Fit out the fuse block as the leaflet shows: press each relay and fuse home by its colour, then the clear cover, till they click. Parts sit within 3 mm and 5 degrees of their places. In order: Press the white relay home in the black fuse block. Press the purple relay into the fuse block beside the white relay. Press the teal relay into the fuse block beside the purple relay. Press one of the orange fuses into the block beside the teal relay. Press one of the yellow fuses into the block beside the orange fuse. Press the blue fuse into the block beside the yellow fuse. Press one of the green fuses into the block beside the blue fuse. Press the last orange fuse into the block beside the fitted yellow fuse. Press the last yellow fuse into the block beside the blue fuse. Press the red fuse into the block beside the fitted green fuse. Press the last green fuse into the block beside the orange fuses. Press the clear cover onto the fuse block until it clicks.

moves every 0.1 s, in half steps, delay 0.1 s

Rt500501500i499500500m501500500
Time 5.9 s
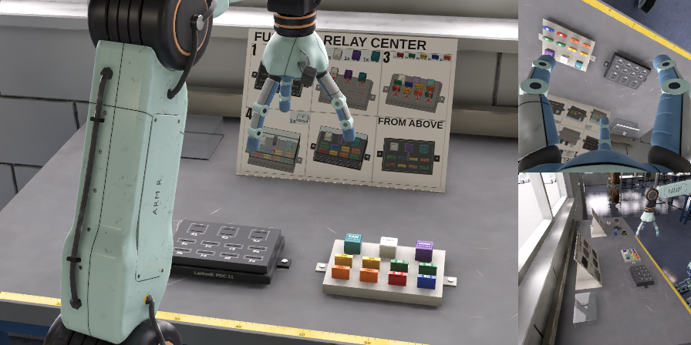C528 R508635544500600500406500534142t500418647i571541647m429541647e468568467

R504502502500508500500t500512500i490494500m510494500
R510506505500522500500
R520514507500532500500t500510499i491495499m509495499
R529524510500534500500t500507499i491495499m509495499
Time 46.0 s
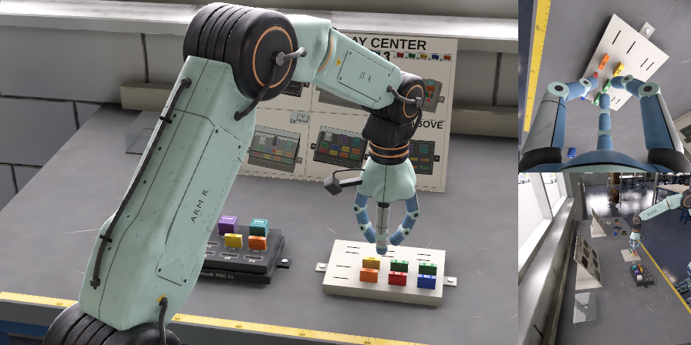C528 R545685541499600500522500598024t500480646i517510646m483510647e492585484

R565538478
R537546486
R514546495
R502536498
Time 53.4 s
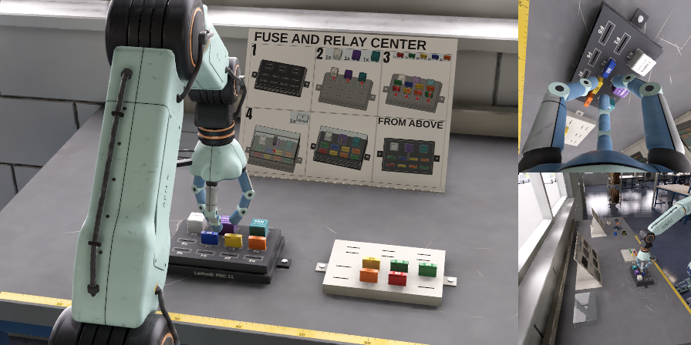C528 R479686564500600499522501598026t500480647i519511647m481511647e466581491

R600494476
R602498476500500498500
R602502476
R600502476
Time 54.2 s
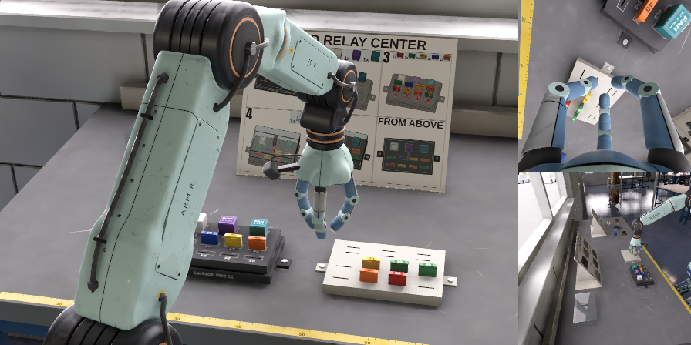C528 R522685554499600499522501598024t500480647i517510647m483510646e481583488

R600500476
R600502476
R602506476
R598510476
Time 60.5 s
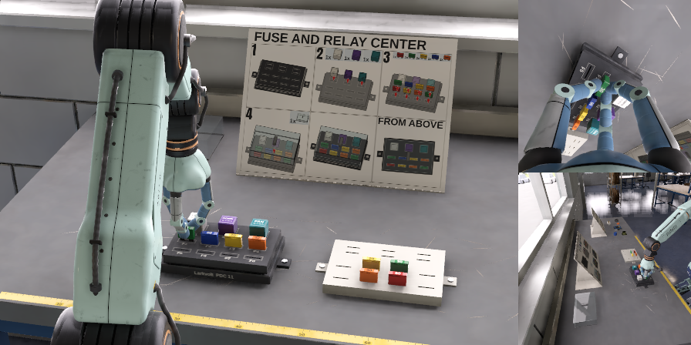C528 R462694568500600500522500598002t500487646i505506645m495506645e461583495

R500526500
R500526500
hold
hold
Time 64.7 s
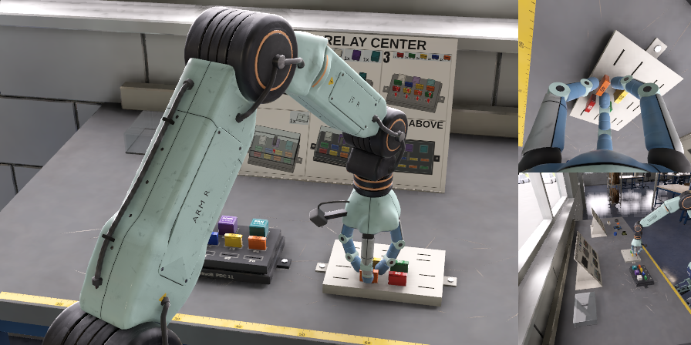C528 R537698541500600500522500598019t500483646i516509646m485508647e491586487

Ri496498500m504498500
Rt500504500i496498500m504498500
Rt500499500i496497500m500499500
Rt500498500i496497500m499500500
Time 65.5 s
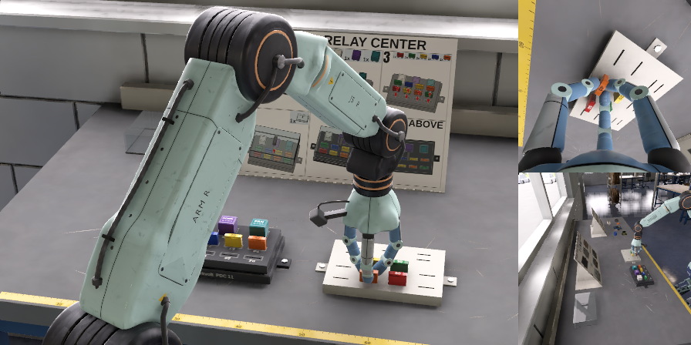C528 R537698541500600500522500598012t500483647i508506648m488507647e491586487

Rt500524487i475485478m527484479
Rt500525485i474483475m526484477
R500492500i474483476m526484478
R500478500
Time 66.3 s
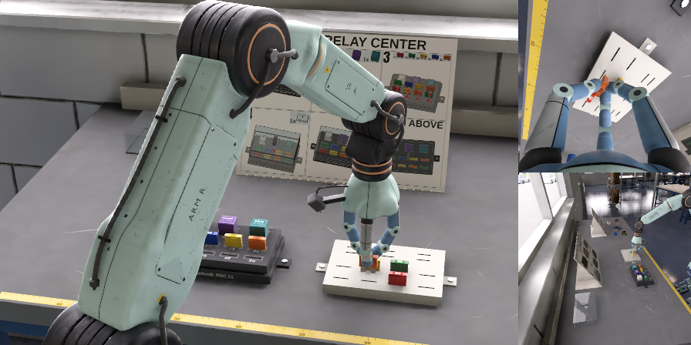C528 R536689541500600500522500598002t500486646i504505645m494505644e488583484

R408466524
R400486528
R396496530
R396500528
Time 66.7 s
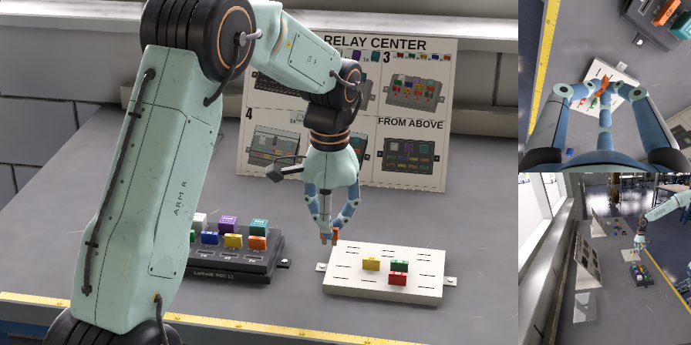C528 R518681546501600500522500598002t500486646i504505645m494505644e478577481

R394500527
R398500528
R400508528
R410516522
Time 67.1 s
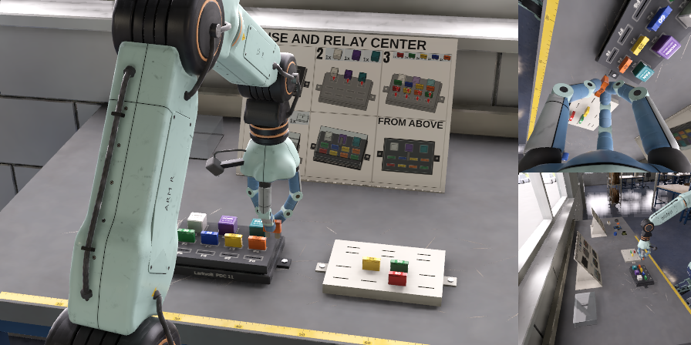C528 R495681552501600500522500598002t500486646i504505645m494505644e470575481

R433528518
R461540510
R486540503
R498528502
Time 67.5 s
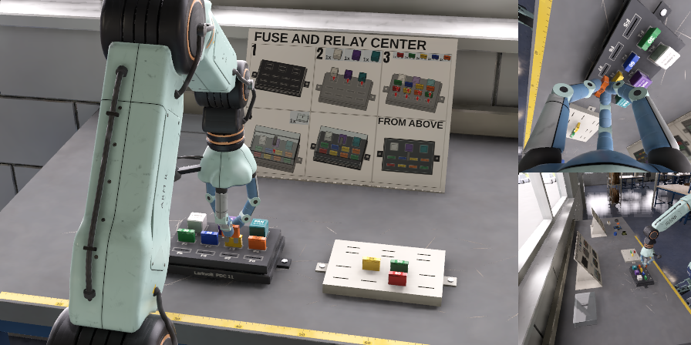C528 R481687556501600500522500598002t500486645i504505645m494505644e467577485

R500516500
hold
hold
R500500500
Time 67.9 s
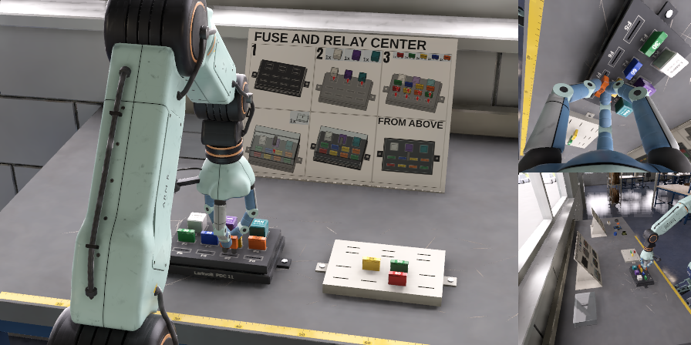C528 R480691556500600500522500598002t500486645i504505645m494505644e467578486

hold
R500504500
R500508502498500502500
R500512502
R500518502
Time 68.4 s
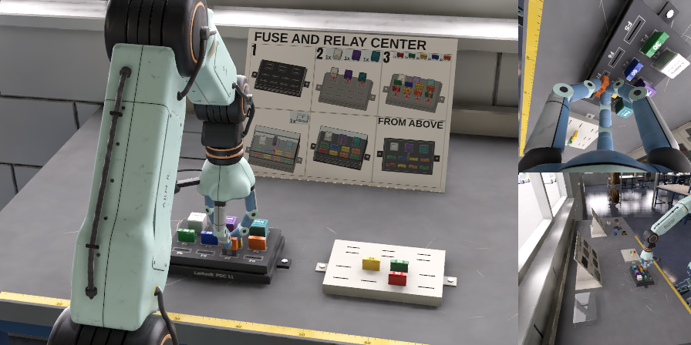C528 R480692556500600499522501598002t500486645i504505645m494505644e467578487

R500522500
R500524500m525484479
R500524498
R500526498
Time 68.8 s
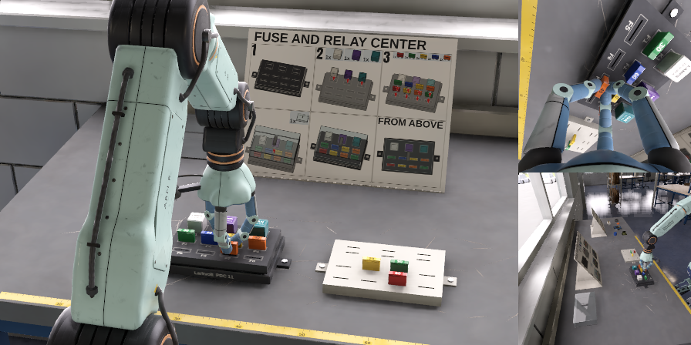C528 R480694556500600499522501598002t500487645i504505645m494505644e468580489

R500520500t500522487
R500520500
hold
hold
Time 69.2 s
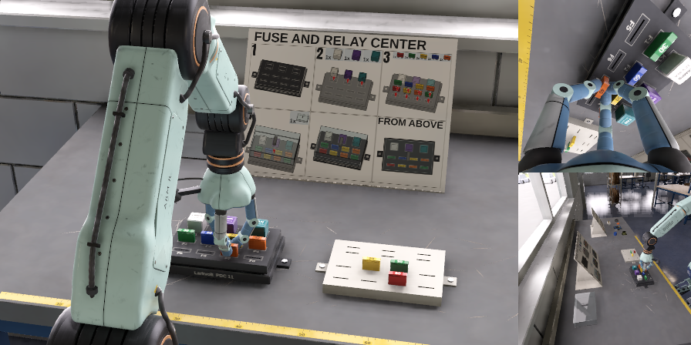C528 R480696556500600499522501598002t500487645i504505645m494505644e468580490

R500510498t500512494i486490490m513491491
R500504498t500499500i499500500m501500500
R500502500t500498500i502501500m498501500
R500502500t500496500i503502500m497502500
Rt500496499i503501499m497501499
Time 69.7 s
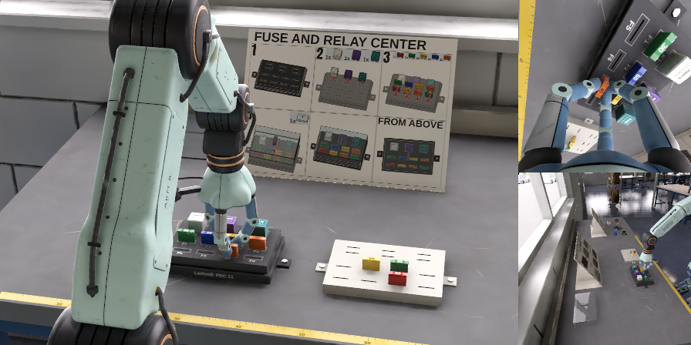C528 R480695556500600499522501598006t500485645i506507646m493507645e468580489

R500498498t500497500m497501500
Rt500501500
R500496500t500503500i502501500m497501500
R500486500m498501500
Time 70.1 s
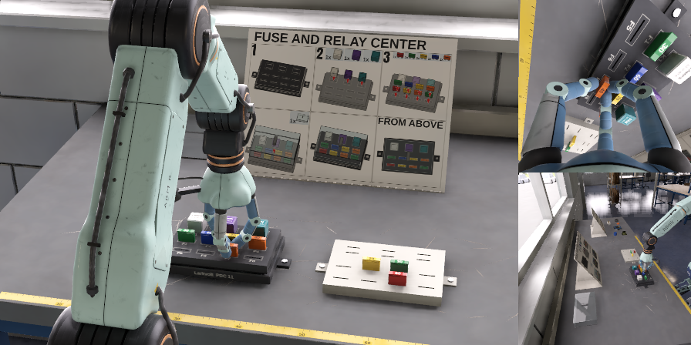C528 R480695556500600499522501598012t500482645i508508645m490508644e468580489

R504472500i501500500m499500500
R524460498
R548456495t500499501i505502501m498501501
R575468493t500497501i506502501m496501501
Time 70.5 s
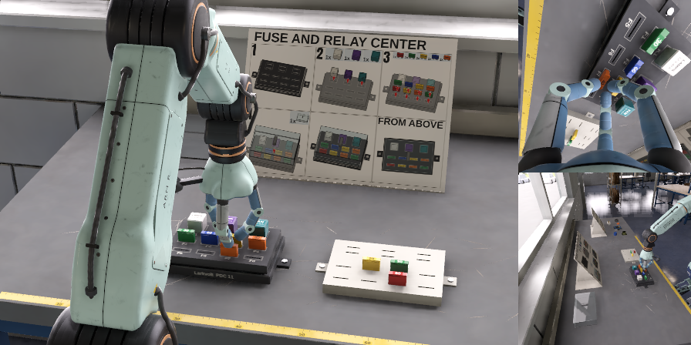C528 R482690556500600499522501598012t500484645i509508645m489509644e468578486

R595484490t500497501i506501501m495501502
R603496488t500497501i504500501
R605500487500500498500
R605500487
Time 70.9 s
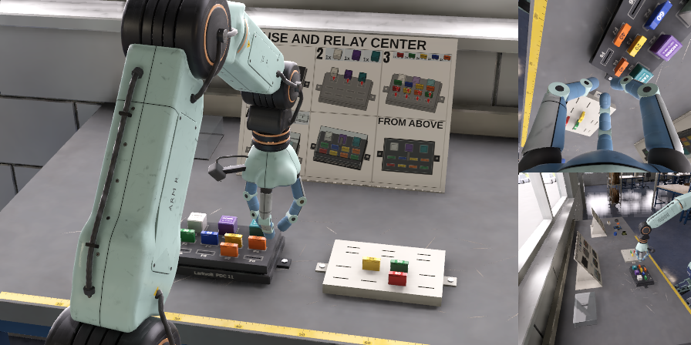C528 R501685554499600499522501598021t500481646i516510646m484509646e474578485

R603500488m499500500
R603504488
R599512488502500498500
R587526489i501500500
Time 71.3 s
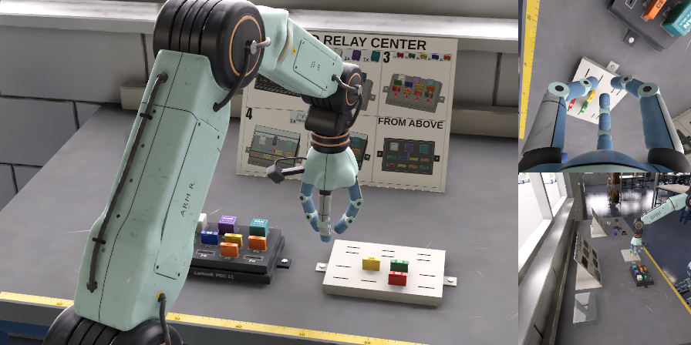C528 R524685551499600499522501598022t500480646i516510646m483510646e483583487

R569538490
R540546495
R516546499
R502536500
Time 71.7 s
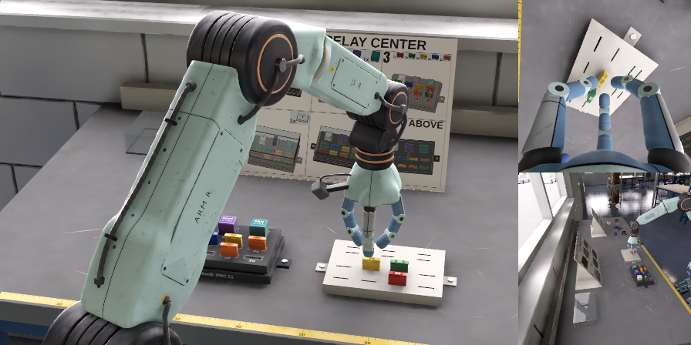C528 R539693549499600500522500598023t500480646i517510646m483510646e491589490

R500522500
R500510500
hold
hold
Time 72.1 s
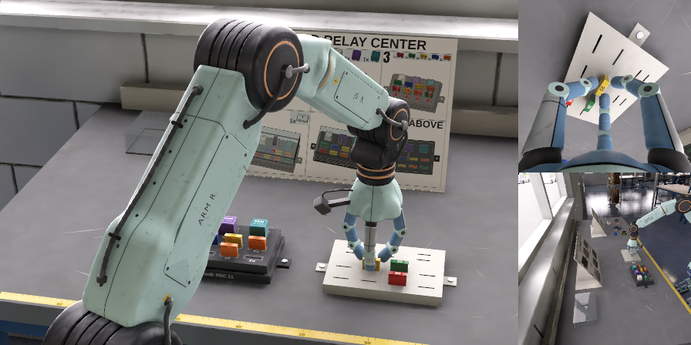C528 R539698550500600500522500598023t500480646i517510646m483510646e493591491

hold
Rt500504500i496498500m504498500
hold
Rt500504500i496498500
Rt500504500i496498500m504498500
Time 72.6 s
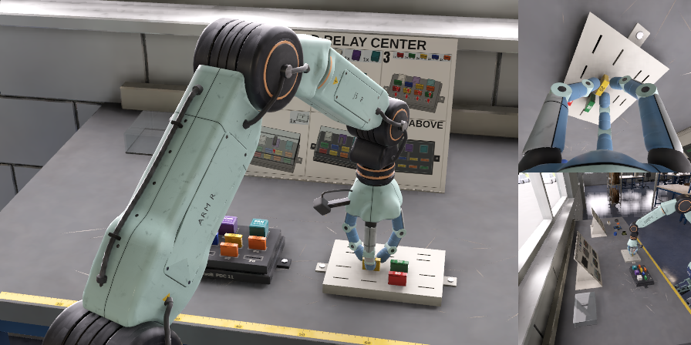C528 R539698550500600500522500598016t500484646i514508646m486508646e492591491

Rt500502500i496498500m504498500
Rt500499500i496497500m504497500
Ri495497500m504497500
Ri495497500m505497500
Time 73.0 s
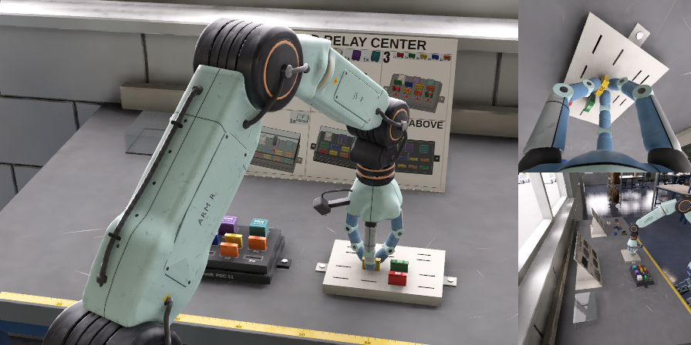C528 R539698550500600500522500598012t500484647i511507647m489507647e492591491

Ri495497500m505497500
Ri495496499m505496499
Rt500506497i493495495m507495495
Rt500516492i482489486m518489486
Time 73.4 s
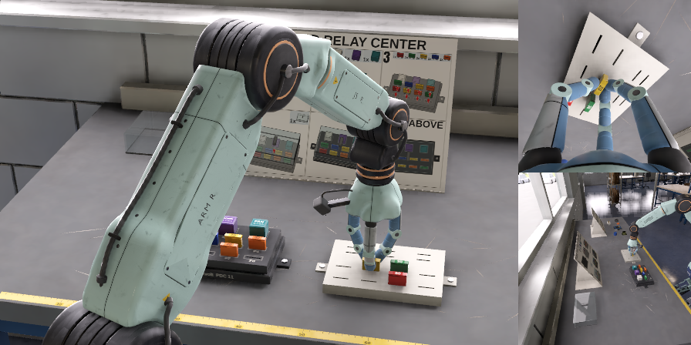C528 R539698550500600500522500598007t500482647i507505648m493504648e492591491

Rt500525486i473484476m527484476
Rt500526485i471483474m528484475
R500494500
R500480500
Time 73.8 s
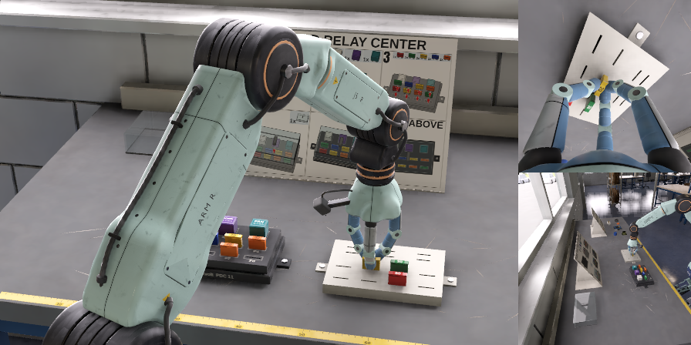C528 R539698550500600500522500598002t500485646i505504646m495504646e492591491

R496458500
R490434501
R466428504
R433444510
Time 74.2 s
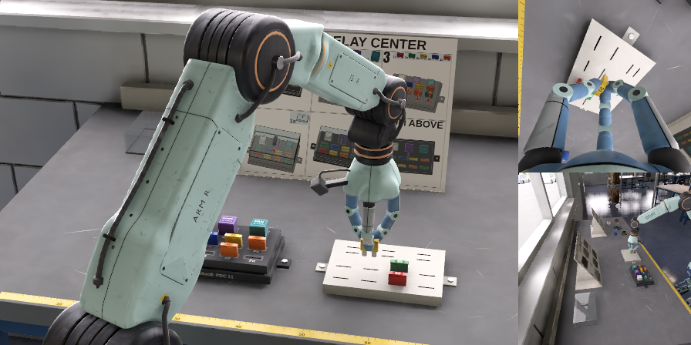C528 R537687550500600500522499598002t500485646i505504646m495504646e490587489

R409464514
R397484514
R393496513
R393500515
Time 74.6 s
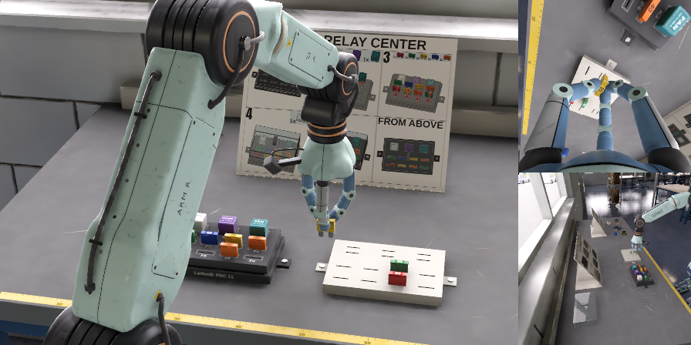C528 R517681552501600500522500598002t500485646i505504646m495504646e480580485

R393498515
R393500513
R393500513
R395502513
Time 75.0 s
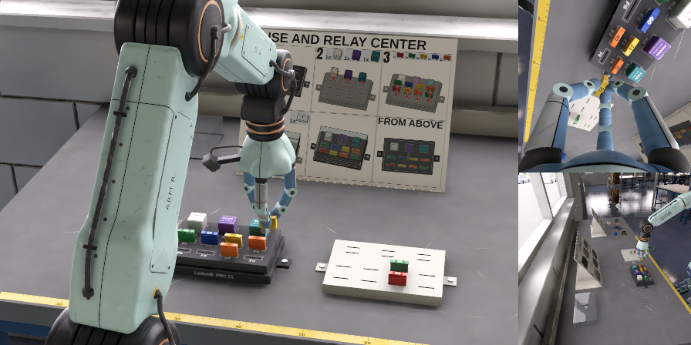C528 R494681555501600500522500598002t500485646i505504646m495504646e471576483

R401506514
R409516512
R433528510
R462540506
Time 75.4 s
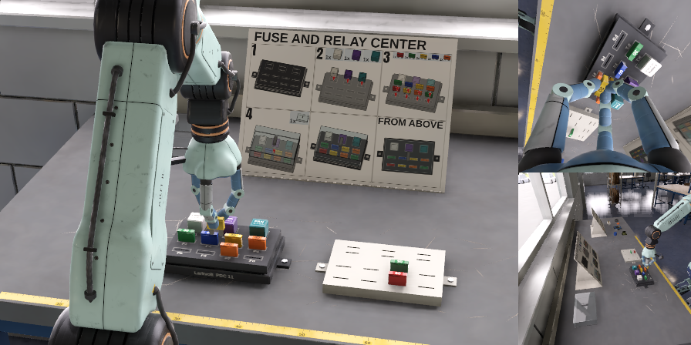C528 R473683558501600500522500598002t500485646i505504646m495504646e465576483

R486540501
R498530500500500502500
R500516500
hold
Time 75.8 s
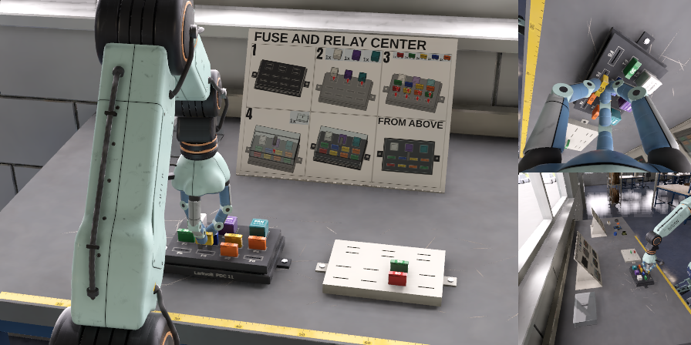C528 R470690558500600500522500598002t500485646i505504646m495504646e464578487

hold
hold
R502506502
R502510504
R500516502
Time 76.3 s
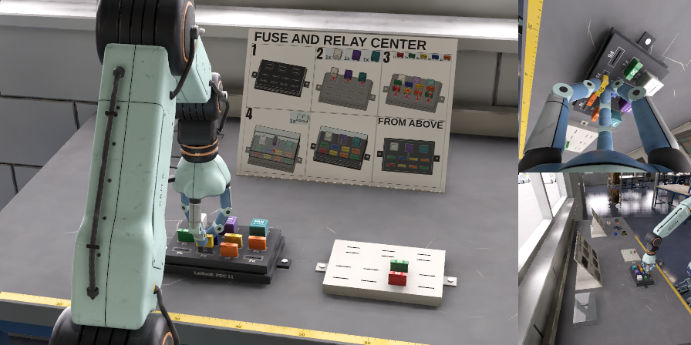C528 R470692559500600500522500598002t500485646i505504646m495504646e464578488

R500520500
R500522500
R500524500
R500526498t500523486
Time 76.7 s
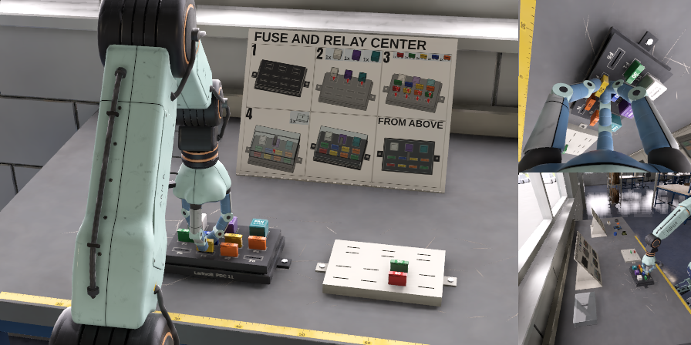C528 R470694559500600500522500598002t500486645i505504646m495504645e464580490

R500524498
R500520498
hold
R500520500
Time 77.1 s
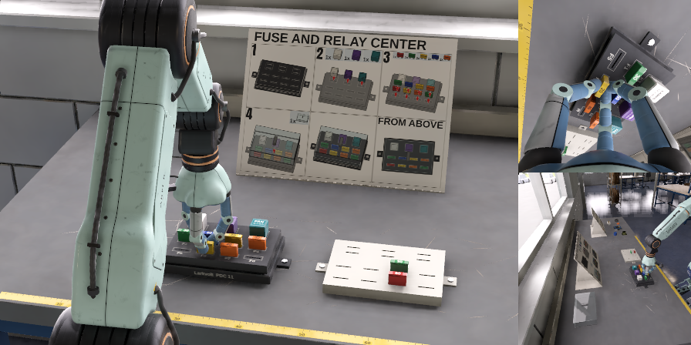C528 R470695559500600501522499598002t500486645i505505646m495505645e464580490

hold
R500518500t500517491i478486483m521486483
R500510500t500506497i492495495m508495495
R500504498t500499500i501500500m499500500
R500502498t500497500i503501500m498501500
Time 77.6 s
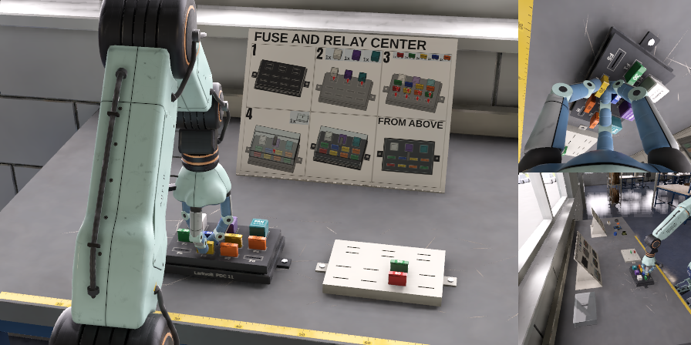C528 R470695559500600500522500598003t500486645i505505646m495505646e464580490

Rt500496500i504502500m496502500
R500500500t500493501i509504500m491504500
Rt500494501i511504500m489504500
R500498500t500499501i512504501m488504501
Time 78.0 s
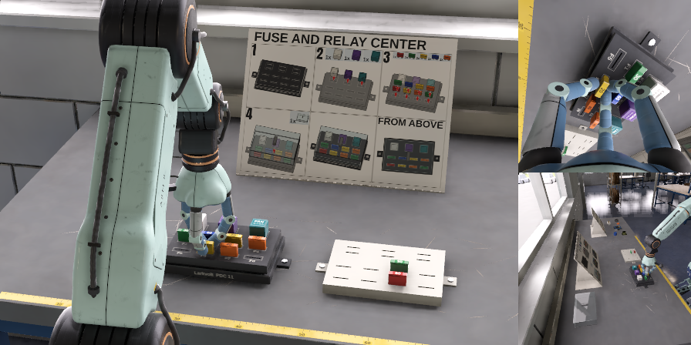C528 R470695559500600500522500598012t500481645i509507646m491507645e464580490

R500496500t500502501i510504501m490504502
R500486502i507504501m493504501
R504474500t500501500m495503501
R522462495i501501501m499501501
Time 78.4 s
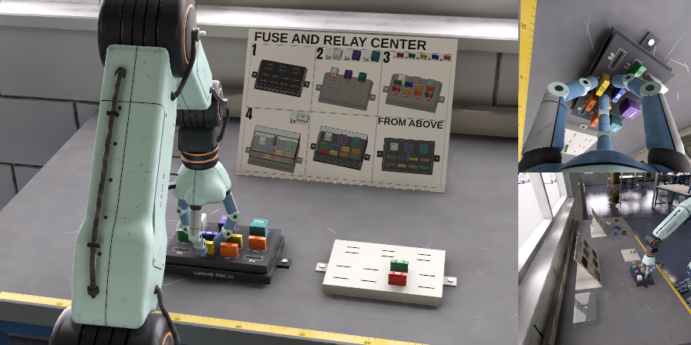C528 R470694559500600500522500598028t500480647i521511646m480510646e464579489

R547456489i496499500m503499500
R573468481i495498500m505498500
R592484476
R600494474
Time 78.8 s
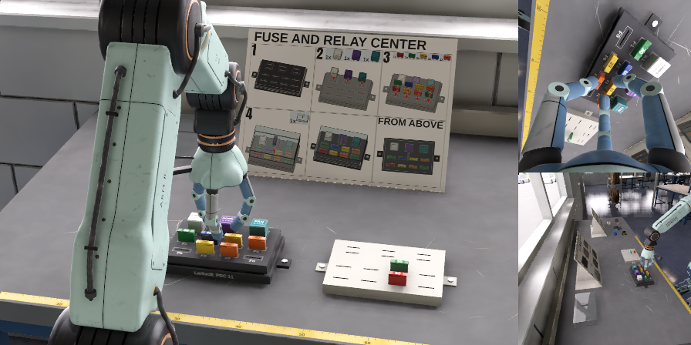C528 R480686556500600500522500598027t500480647i519511647m480511647e467576484

R600498474
R600500474
R600502474
R600502474
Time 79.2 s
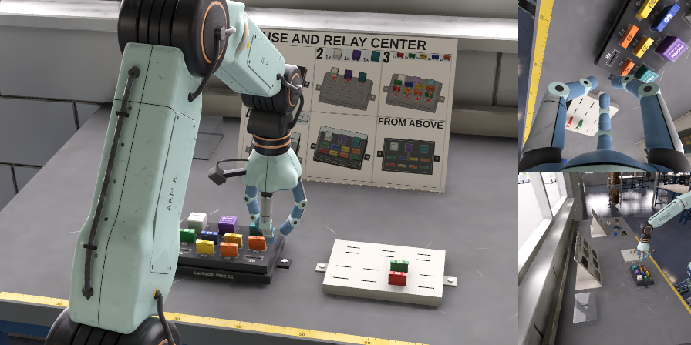C528 R501685551499600500522500598024t500480647i517510647m483510647e473577483

R598500474
R598500474
R600502474
R598504476
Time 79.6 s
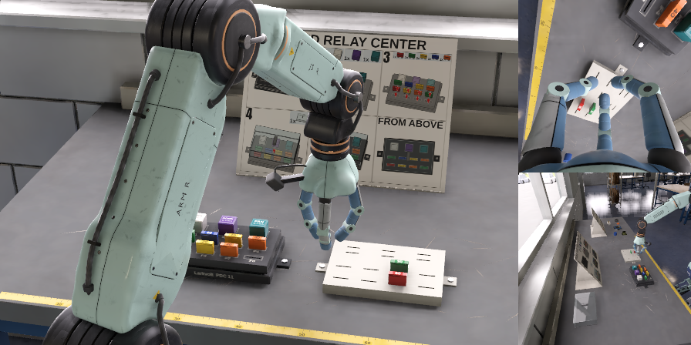C528 R523685545499600500522500598024t500480647i517510647m483510647e482579483

R598510474
R584524477
R563538484
R537546490
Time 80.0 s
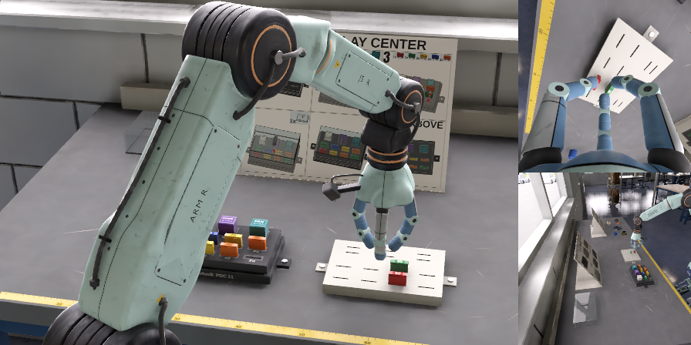C528 R543688540499600500522500598024t500480647i517510647m483510647e491585484

R514548495
R502536500
R500522500
R500512500
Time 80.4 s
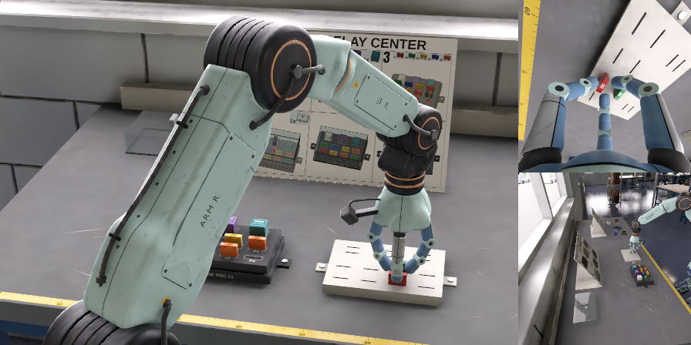C528 R549697539499600500522500598024t500480647i517510647m483510647e496589487

hold
hold
R498498500
Rt500505500i496497500m505498500
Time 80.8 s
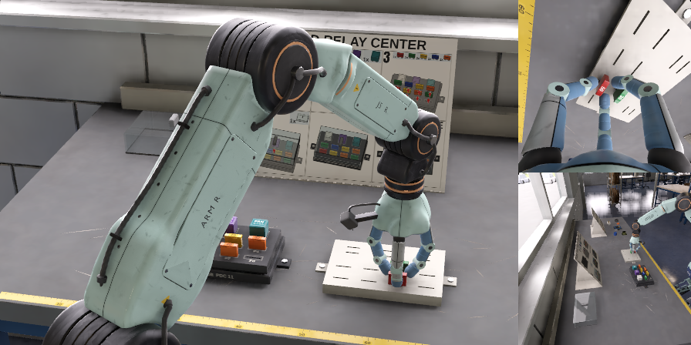C528 R549698539500600500522500598024t500480647i517510647m483510647e496590487

R500500500
Rt500505500i495497500m505497500
Rt500505500i495498500m505497500
Rt500501500i495497500m505497500
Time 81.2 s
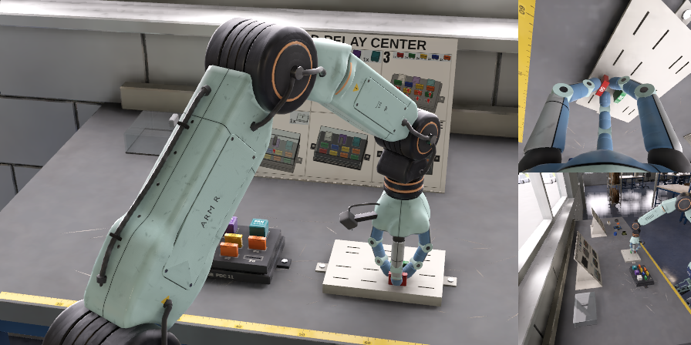C528 R548698539500600500522500598014t500485647i513508647m487508647e496590487

Rt500500499i495497499m505496499
Rt500499499i499499499m506496499
Rm506496499
Rt500507497i493495496m506496496
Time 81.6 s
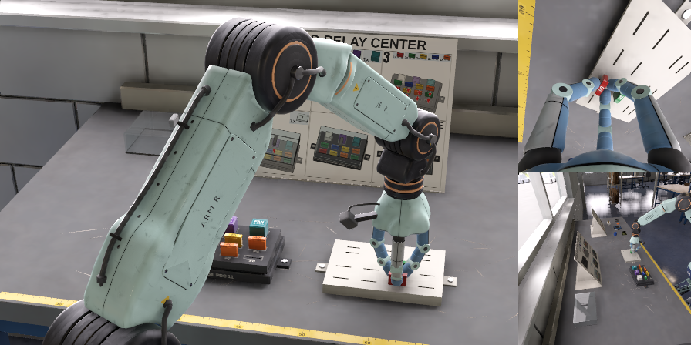C528 R548698539500600500522500598009t500483647i510506647m492506647e496590487

Rt500517492i481489488m516489488
Rt500525486i473484479m524484478
Rt500526484i473483476m526482476
R500498500t500525485m526483476
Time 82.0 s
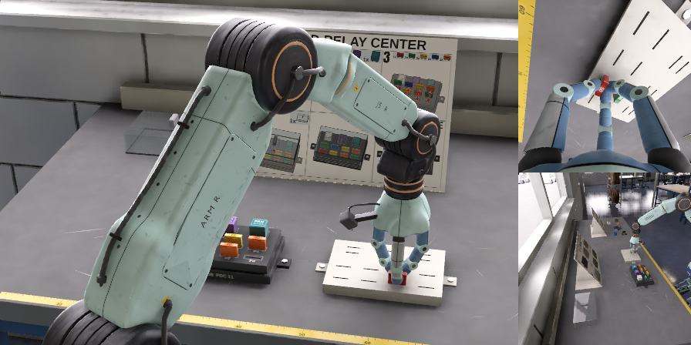C528 R548698539500600500522500598003t500486646i506505645m495505645e496590487

R500486500t500524485i474483477
R498470500m526483476
R494446502
R484428505
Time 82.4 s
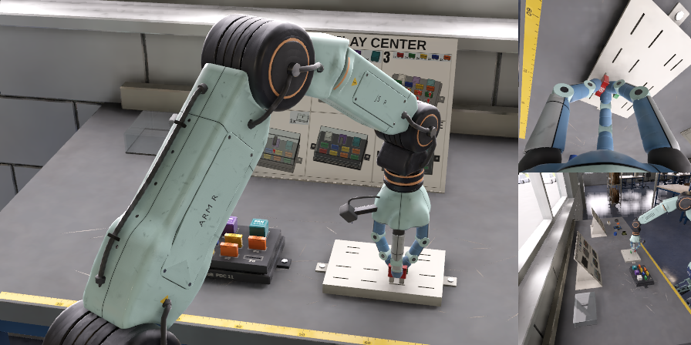C528 R548694539500600500522500598002t500486646i505505645m495505645e495588486

R453434513
R423452519
R404474524
R398490526
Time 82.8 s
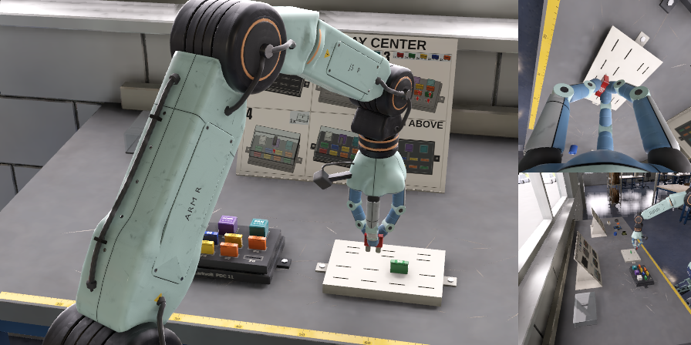C528 R536681542500600500522500598002t500487646i505505645m495505645e487581482

R396498528
R398500526
R398500526
R396500526
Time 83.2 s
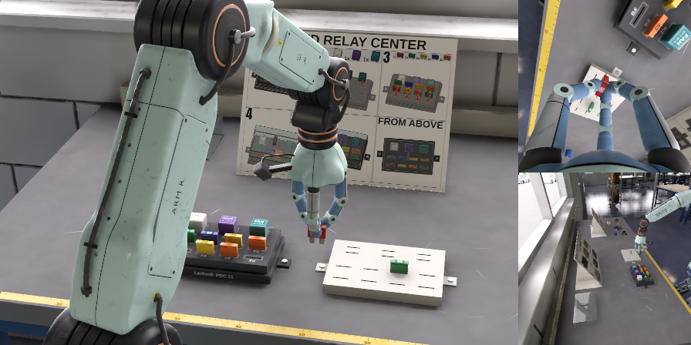C528 R514681547501600500522500598002t500487646i505505645m495505645e478577481

R398500526
R396500526
R398500526
R398500526
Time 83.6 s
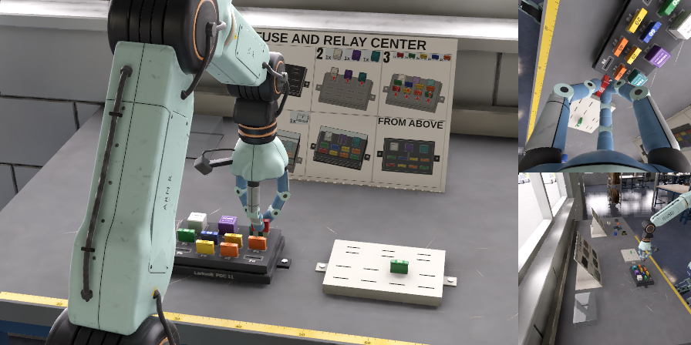C528 R491681553501600500522500598002t500487646i505505645m495505645e470575481

R398500526
R400504526
R408512524
R423522519
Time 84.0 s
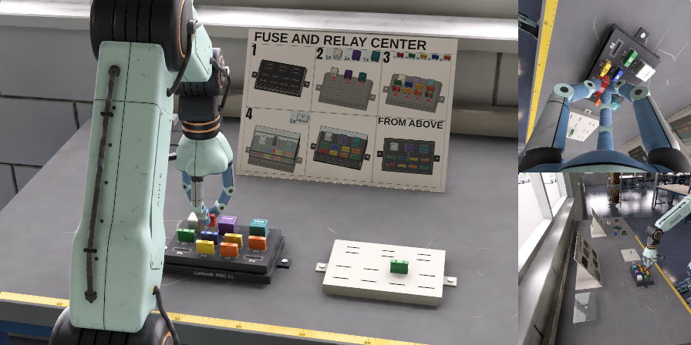C528 R469681558501600500522500598002t500487646i505505645m495505645e464575483

R451534513
R478540507
R494534502
R500524500
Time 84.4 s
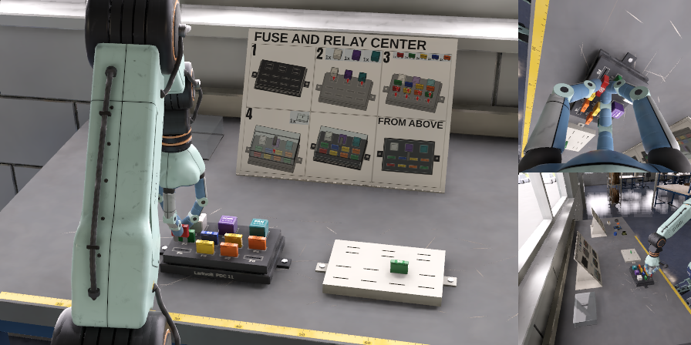C528 R460689561500600500522500598002t500487646i505505645m495505645e460578488

R500512498
hold
hold
hold
R502504502
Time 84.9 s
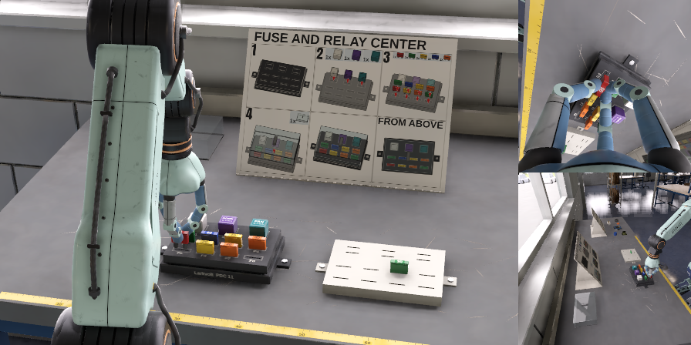C528 R460691560500600500522500598002t500487646i505505645m495505645e460579489

R502508502
R500514500
R500520500
R500522500
